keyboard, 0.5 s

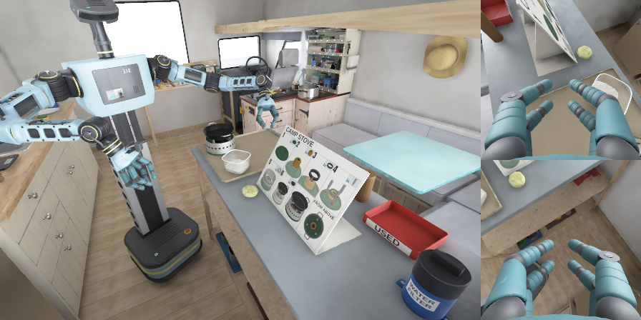R -342 431 628, 48 88 -2, -11 4 -99, 20, tips 18 -18 131, 19 19 131, -19 18 131, -19 -18 131. L 107 418 1034, 3 77 -64, -100 0 -4, 24, tips 19 20 131, 19 -20 131, -19 -20 131, -19 19 131. Base. Camera 637, -3 51 86, 100 6 0

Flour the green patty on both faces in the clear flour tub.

R> a1 x1 L> r1 B 24 -22 7.2
